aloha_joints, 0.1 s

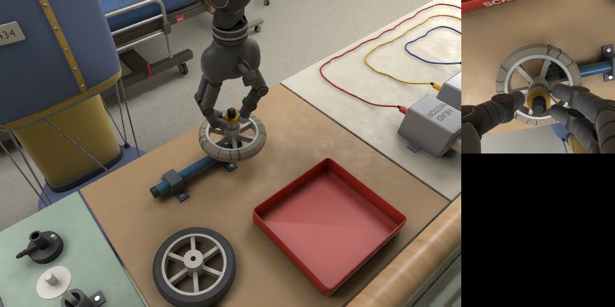R joints 136 -5 -121 105 -43 36 -49, 608 225 886, -1 1 -100, -32 -95 0, 33, tips 0 -29 177, 15 26 178, -15 27 178. Torso joints 457. Camera 1031 -122 1384, -52 41 -75, 64 76 -2
[2.381, -0.092, -2.112, 1.826, -0.758, 0.637, -0.859, 0.22, 0.000, -0.029, 0.177, 0.015, 0.026, 0.178, -0.015, 0.027, 0.178, 0.457]

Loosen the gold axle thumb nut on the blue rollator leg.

[2.325, -0.066, -2.046, 1.815, -0.869, 0.613, -0.431, 0.22, 0.000, -0.030, 0.177, 0.015, 0.027, 0.178, -0.015, 0.027, 0.178, 0.457]
